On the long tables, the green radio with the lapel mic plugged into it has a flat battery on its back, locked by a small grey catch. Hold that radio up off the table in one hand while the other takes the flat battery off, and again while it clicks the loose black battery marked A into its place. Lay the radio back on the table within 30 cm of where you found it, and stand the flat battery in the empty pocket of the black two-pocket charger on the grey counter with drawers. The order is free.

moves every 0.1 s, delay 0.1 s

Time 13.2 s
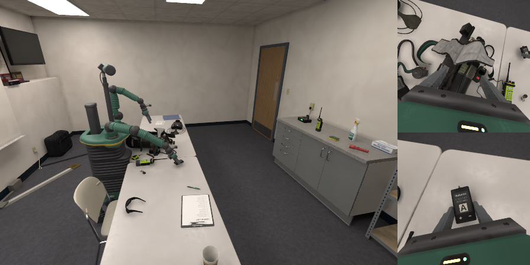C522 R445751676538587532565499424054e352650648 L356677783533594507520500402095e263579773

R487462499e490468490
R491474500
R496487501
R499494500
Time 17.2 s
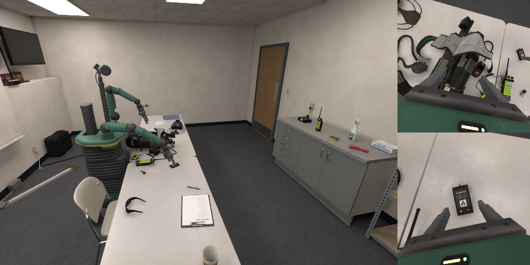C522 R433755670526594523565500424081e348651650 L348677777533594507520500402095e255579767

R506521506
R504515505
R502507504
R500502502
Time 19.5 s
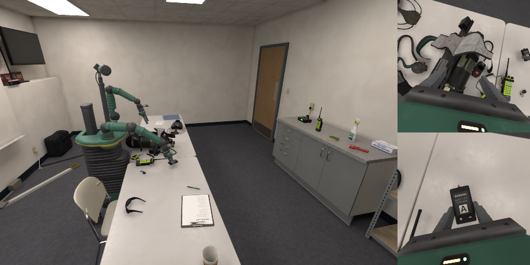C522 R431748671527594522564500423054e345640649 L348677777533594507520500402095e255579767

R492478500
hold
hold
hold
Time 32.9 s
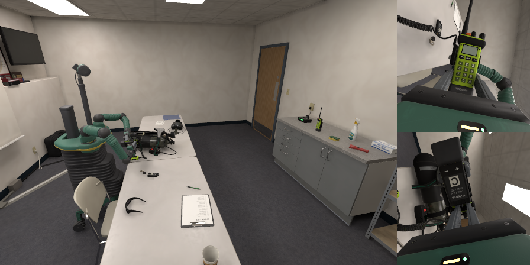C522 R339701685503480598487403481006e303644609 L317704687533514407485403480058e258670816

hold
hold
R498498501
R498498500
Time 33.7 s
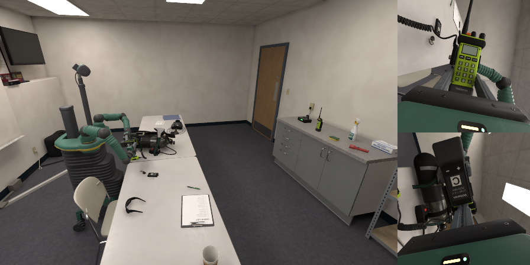C522 R339702684503480598487403480003e303645609 L317705687532515406486403480058e259670815

hold
R498498500
hold
hold
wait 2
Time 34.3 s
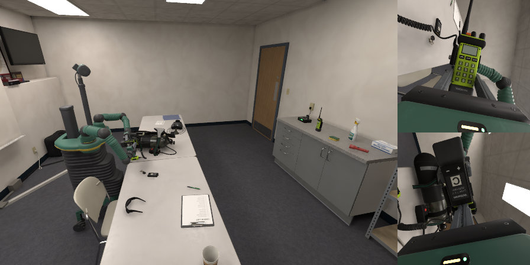C522 R339702684503480598487403480003e303645609 L317705687532515406486403480058e259669815

R498498500500499499540
R498498500500499499540
R499498501500500500540
R499499501499500500540
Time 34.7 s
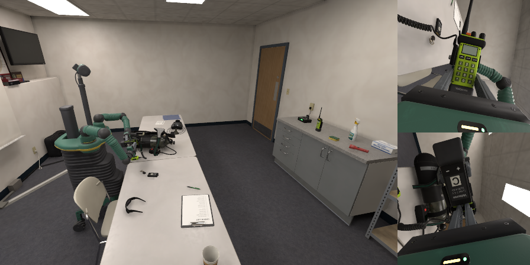C522 R339702684503479598486403480024e303645609 L317705687531515406486403479058e259669815

R498498501499500500540
R498498500500500500527
hold
hold
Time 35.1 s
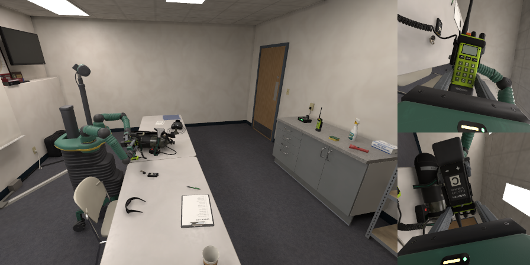C522 R339702684503480598486403480071e303645609 L317705687532516406487403479058e260668815

hold
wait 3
R499500499
R499501497
R497501495499499500500
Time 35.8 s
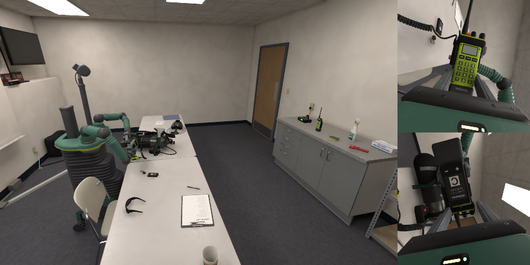C522 R339702684503479598486403480071e303646609 L317705687531516406488403479058e260668815

R494502495498498499500
R489503496498495499500
R482503498498492498500
R479501501498491498500
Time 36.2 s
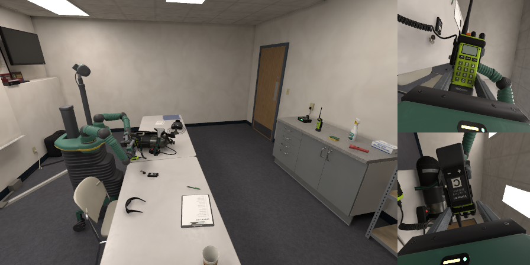C522 R336703682497480598486403480072e303646609 L317705687531515406486403479058e259669815

R481500503498491498500
R485499504499493499500
R491498505500496499500
R496498504 L499497501
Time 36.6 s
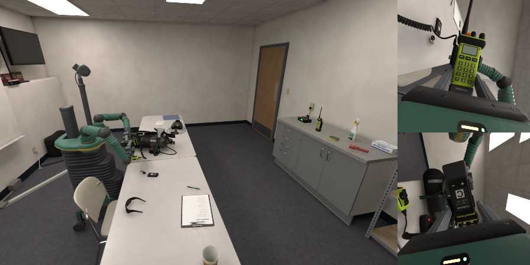C522 R329704683486482597487403480072e304645611 L317705687531515406486403480058e259669815

hold
hold
R498498501500500500460
R498498501500500500460
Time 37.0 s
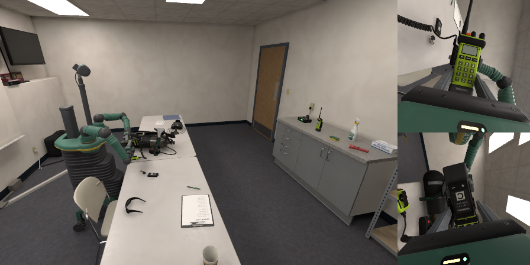C522 R329704684486482597486403480072e304645611 L317705687531515406486403479058e259668815

R499498501499500500460
R499498500499500500460
R499498500500500500490
R498498500500500500490
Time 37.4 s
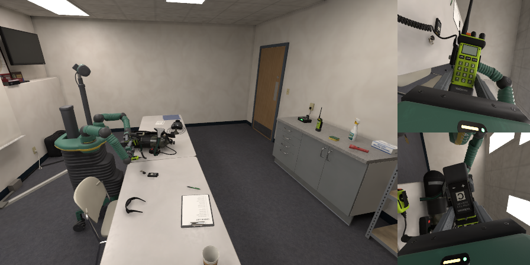C522 R329704684486483597486403481054e304645611 L317705687531515406486403480058e259669815

R498498500500500500490
hold
R499498501
hold
R500498500
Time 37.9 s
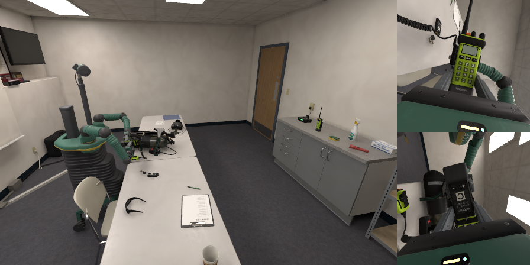C522 R329704684486482597486403480054e304645611 L317705687531515406486403480058e259669815

R502498500
R504497499
R506497498
R508497497
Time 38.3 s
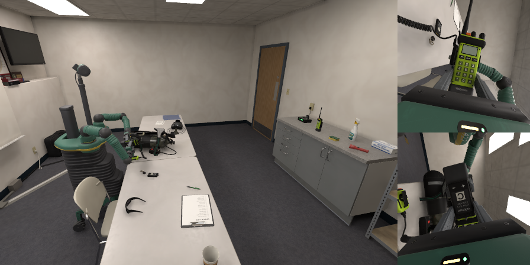C522 R330704684485482597487403480054e305646612 L318705687532515407486403480058e259670815

R507498496
R502498497
hold
hold
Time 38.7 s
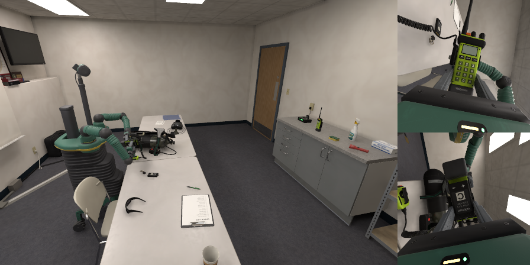C522 R332703682486483597486403481054e305646611 L317705687531515406486403480058e259669815

L498497500499500499500
hold
hold
R498499494 L499498501
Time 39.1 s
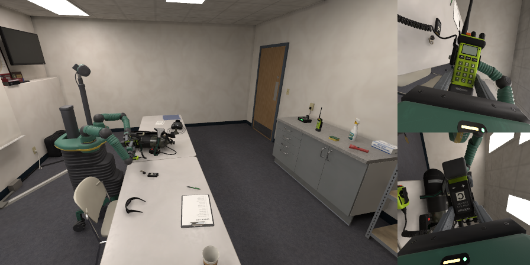C522 R332703682486483597487403481054e305646611 L317705687531515406486403480058e259669815

R498501486500500499500
R500505476499501496500
R502509468497503493500
R505513464495505487500
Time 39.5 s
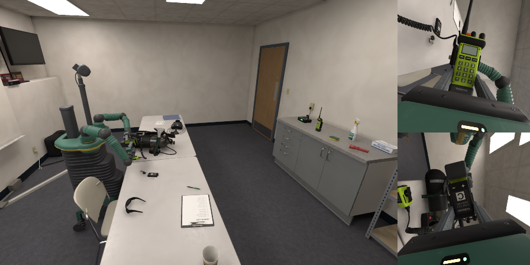C522 R333705675486484598483403482054e303648608 L317705687531515406486403480058e259669815

R507515464493507481500
R509517465492508478500
R510518466491509477500
R511518467491509477500
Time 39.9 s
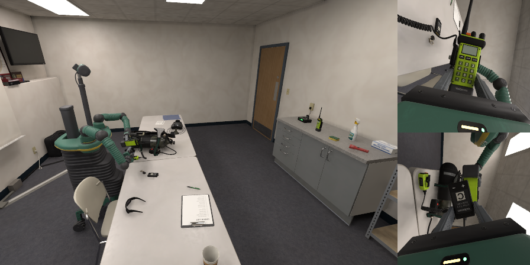C522 R336713660494498600456410495054e298649602 L317705687531515406486403480058e259669815

R512517467491509477500
R512517466491509477500
R512517466491509477500
R512516466491509477500
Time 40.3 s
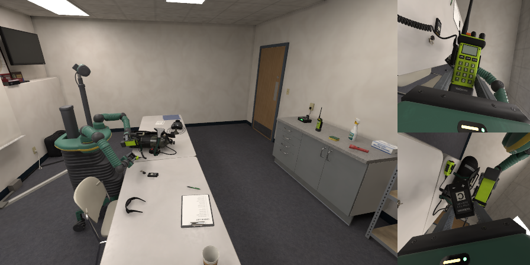C522 R341720647506509599432428511054e294651597 L317705687531515406486403480058e259669815

R512515466491509477500
R512516466491509477500
R512516466491509476500
R512515465491510476500
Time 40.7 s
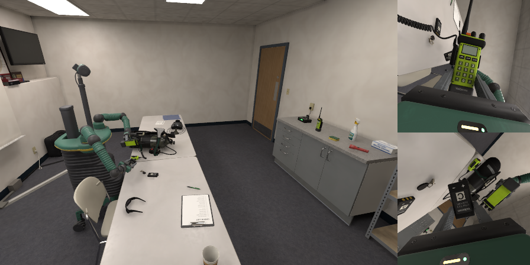C522 R347729630526518595413461531054e286657590 L317705687531515406486403480058e259669815

R512515466491510477500
R510515470492508481500
R508515476494506484500
R505515486496504490500
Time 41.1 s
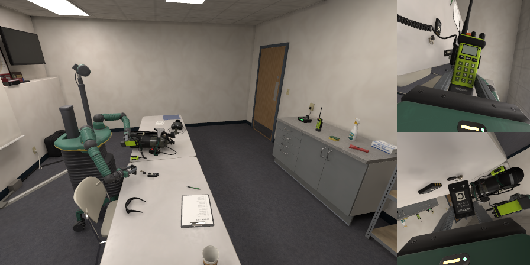C522 R352736616543518589411493544054e281667588 L317705687531515406486403480058e259669815

R502516494498503495500
R499516499
R498515501
R498510501
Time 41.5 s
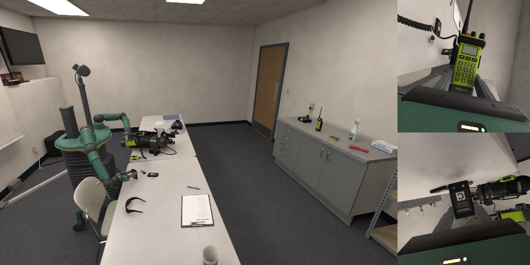C522 R354744613547517587412501547054e280676589 L317705687531515406486403480058e259669815

R499505501
R499501501
hold
hold
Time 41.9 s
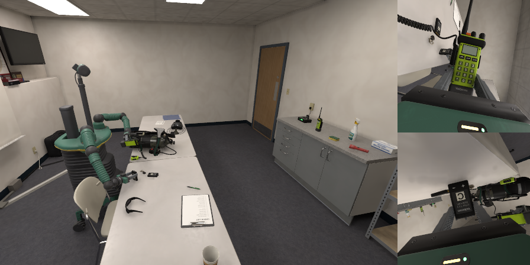C522 R354746613547517587412500547054e281678590 L317705687531515406486403480058e259669815

hold
R499500502500500500527
hold
hold
hold
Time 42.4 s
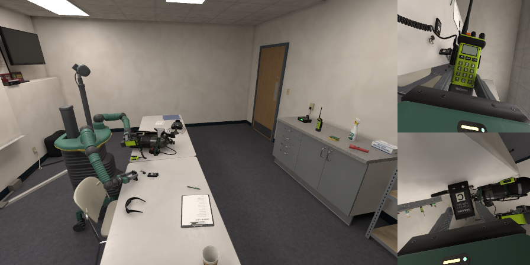C522 R354747613547517587412500548079e281679590 L317705687531515406486403480058e259669815

hold
hold
R498497500
hold
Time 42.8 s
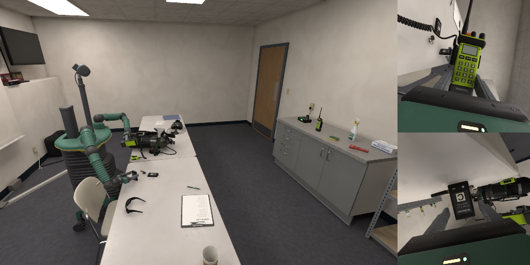C522 R354747613547517587412500548081e281678590 L317705687531515406486403480058e259669815

R497494498
R495489494
R493484490499499499500
R492479488497498498500
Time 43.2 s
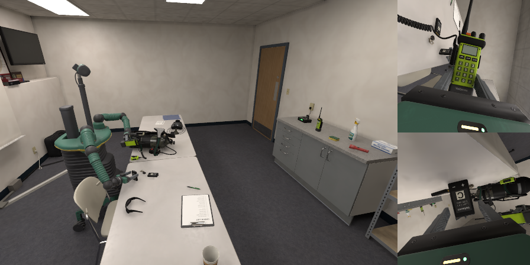C522 R353745612547517587412500548081e280677589 L317705687531515406486403480058e259669815

R495474492494495496510
R499471498489491494500
R504469505485487492500
R507468508482485490500
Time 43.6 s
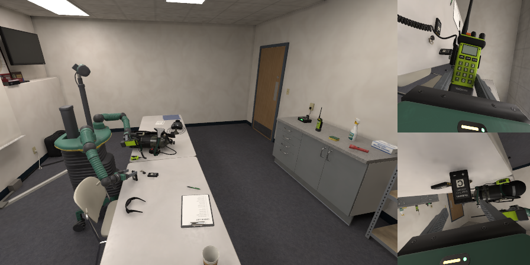C522 R352734608540525588408511538091e282662588 L317705687531515406486403480058e259669815

R508468510481484489500
R508468509481484489500
R508469509481484489500
R508471508481484489500
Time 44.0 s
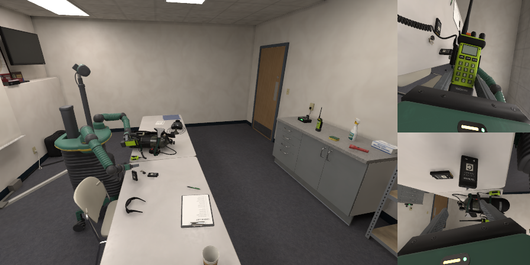C522 R356722612525544586406533511091e287644592 L317705687531515406486403480058e259669815

R509478509481484489500
R511489510481484489500
R512501510480484489500
R513511510480484489500
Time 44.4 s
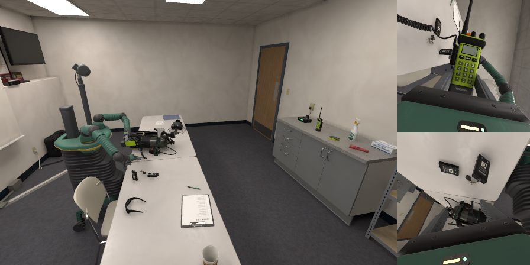C522 R361716615515564575414546478091e292633600 L317705687531515406486403480058e259669815

R514517511481485489500
R514519511481485489500
R515518511480485489500
R515517510480485489500
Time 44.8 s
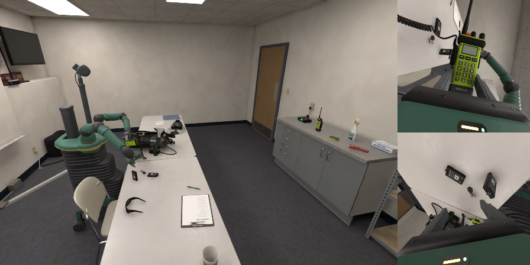C522 R367724620511581558430548447091e297628609 L317705687531515406486403480058e259669815

R515517510480485489500
R515517510480484489500
R516516510480484489500
R516516510480485489500
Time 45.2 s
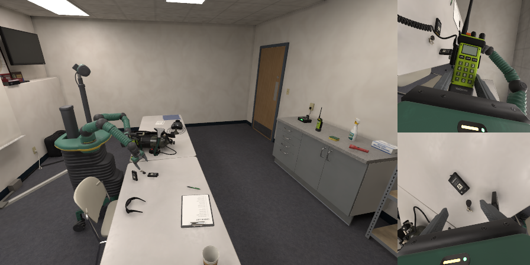C522 R374732624514592536453538421091e302625618 L317705687531515406486403480058e259669815

R517516510480485488500
R517515510480485488500
R516514510481485489500
R515514510482486490500
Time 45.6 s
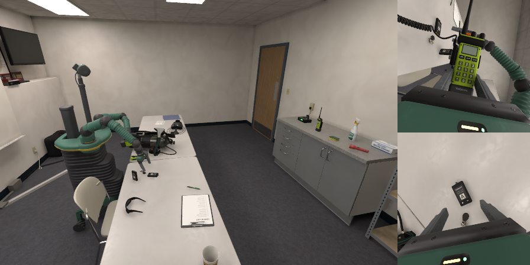C522 R382739628524596513477519404091e306623629 L317705687531515406486403480058e259669815

R513512508484488491500
R509507506489492493500
R504503503494496496500
R501500501497498498500 L498497500
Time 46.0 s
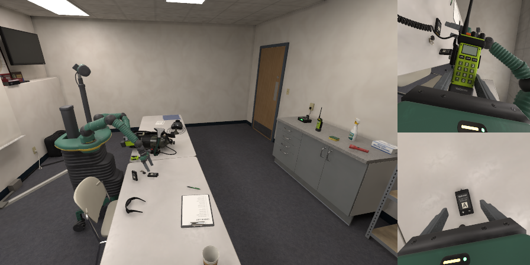C522 R387744631533594499494501400091e309624638 L317705687531515406486403480058e259669815

hold
hold
hold
hold
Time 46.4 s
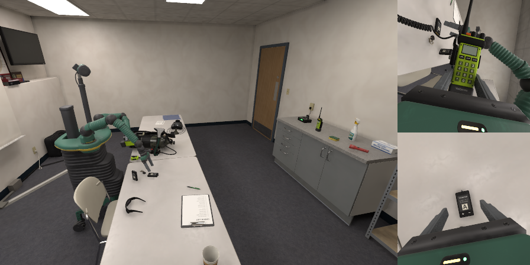C522 R387744631534594498495500400091e309624638 L317705687531515406486403480058e259669815

R501505500500501500490
R504513500
R508523500
R510530499500501500500
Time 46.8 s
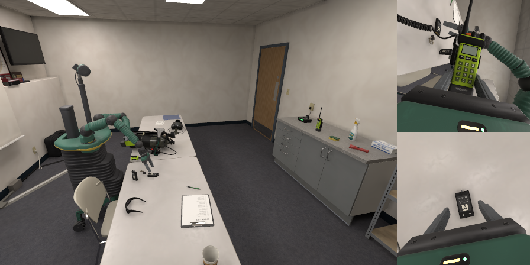C522 R389749631534594498494500400081e311630638 L317705687531515406486403480058e259669815

R510531499
R508525499
R505516499
R502508500
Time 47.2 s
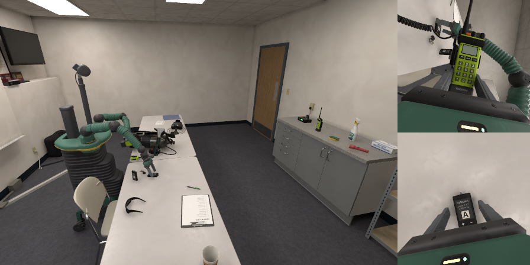C522 R393760630533594498493500400081e314640639 L317705687531515406486403480058e259669815

R501502500
R500498500500500500460
R499498500500500500460
R498498500500500500460
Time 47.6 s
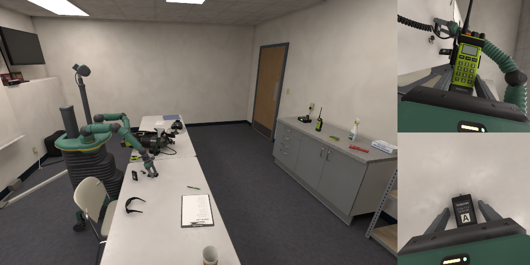C522 R394763630534594498493500400073e315643639 L317705687531515406486403480058e259669815

R498498500500500500460
R499497500500500500460
R499497500500500500490
R499497500500500499490
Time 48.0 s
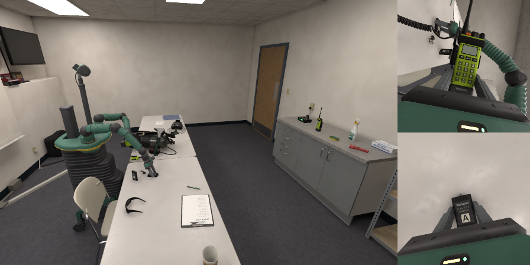C522 R394763630533594498493500400054e315644638 L317705687531515406486403480058e259669815

R498497501500500499490
hold
R499497500
R500495500
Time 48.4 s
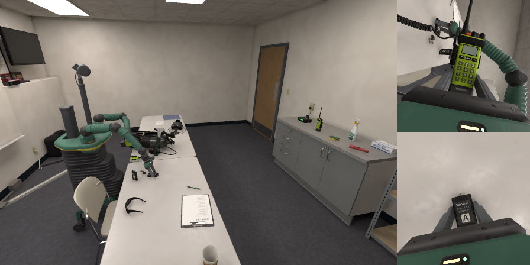C522 R394763630534594498493500400054e315643638 L317705687531515406486403480058e259669815

R499486500
R498476501501500500500
R494465503503500500500
R489459506507499500500
